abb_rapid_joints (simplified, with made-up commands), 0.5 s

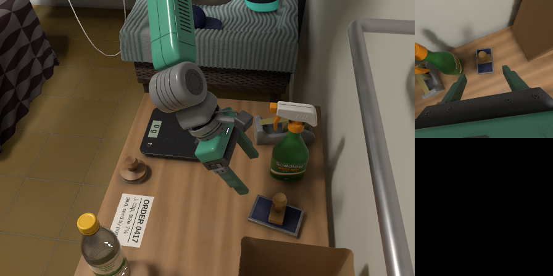R joints -26 74 125 90 -29 -50 87, 549 -159 947, 56 -8 -83, -14 -99 0, 81. Torso joints 374. Camera 564 -611 1549, -13 65 -75, 99 16 -3
MoveAbsJ [-26.2,74.2,124.7,90.2,-28.5,-50.2,87.3], v10, fine, tool0;
g_MoveTo 80.8;
Set_torso [373.7];

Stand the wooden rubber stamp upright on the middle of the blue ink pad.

Stop;
